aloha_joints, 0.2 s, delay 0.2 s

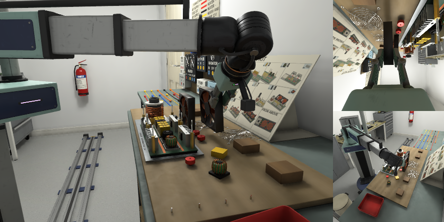R joints -27 88 132 132 44 -100 70, 581 447 149, -50 51 -70, -66 -75 -8, 24. Torso joints 699. Base. Camera 829 -141 276, -58 78 -24, 81 59 -3
[-0.474, 1.528, 0.132, 0.132, 0.771, -1.752, 1.217, 0.26, 0.699, 0.000, 0.000, 0.000]

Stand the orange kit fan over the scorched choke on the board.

[-0.484, 1.480, 0.139, 0.139, 0.743, -1.741, 1.254, 0.13, 0.699, 0.000, 0.000, 0.000]
